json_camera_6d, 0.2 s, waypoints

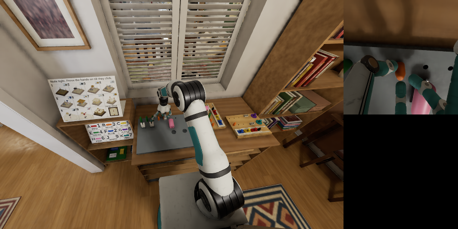R -63 16 987, -1 66 75, 75 50 -43, 26, tips 0 -21 147, 113 -37 129, 12 17 146, -12 17 146, -113 -36 129. Base. Head -8 48. Camera 809, 2 -66 -75
{"arm": {"position": [-0.063, 0.016, 0.987], "rotation": [0.662, -0.555, 0.504, 0.750, 0.501, -0.432], "gripper": 0.026, "thumb": [0.000, -0.021, 0.147], "index": [0.113, -0.037, 0.129], "middle": [0.012, 0.017, 0.146], "ring": [-0.012, 0.017, 0.146], "little": [-0.113, -0.036, 0.129]}, "base": [0.000, 0.000, 0.000], "head": [-0.141, 0.838]}

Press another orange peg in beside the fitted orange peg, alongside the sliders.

{"arm": {"position": [-0.063, 0.022, 0.995], "rotation": [0.660, -0.559, 0.502, 0.751, 0.502, -0.428], "gripper": 0.026, "thumb": [0.000, -0.022, 0.147], "index": [0.113, -0.037, 0.129], "middle": [0.012, 0.017, 0.146], "ring": [-0.012, 0.017, 0.146], "little": [-0.113, -0.037, 0.129]}, "base": [0.000, 0.000, 0.000], "head": [-0.140, 0.838]}
